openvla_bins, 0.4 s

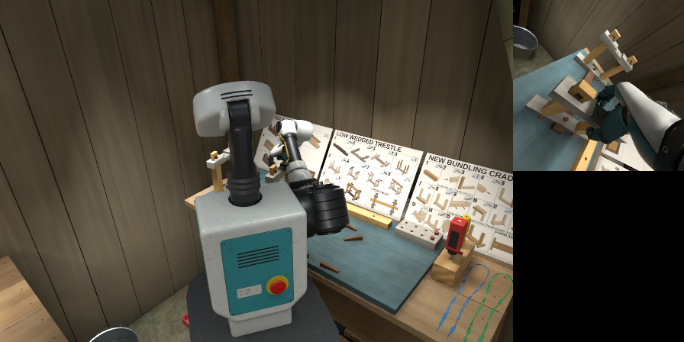R 104 -7 1564, 16 80 58, -84 -20 51, 53, tips 15 13 124, 24 81 126, 7 81 125, -10 40 65, -22 39 59. Base. Camera 960, -7 -88 -47

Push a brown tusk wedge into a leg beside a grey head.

126 99 113 128 128 128 139 128 128 128 128 128 128 128 128 128 128 128 129 128 128 128 128 128 128
